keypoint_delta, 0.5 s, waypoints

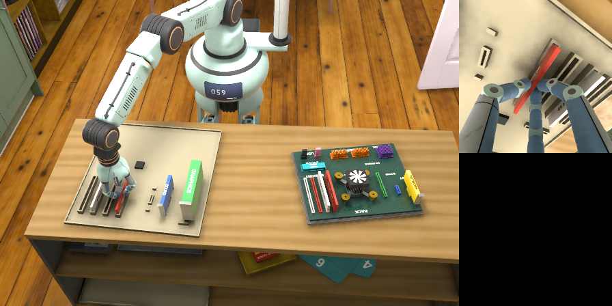R -384 1131 883, 0 100 0, -99 0 15, 8, tips 0 -16 147, 10 6 146, -7 5 148. Base. Camera 1176, -3 74 67, 100 4 0

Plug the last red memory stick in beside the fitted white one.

R498491500550500492456501505t500543465i455474445m543474442 B500500500
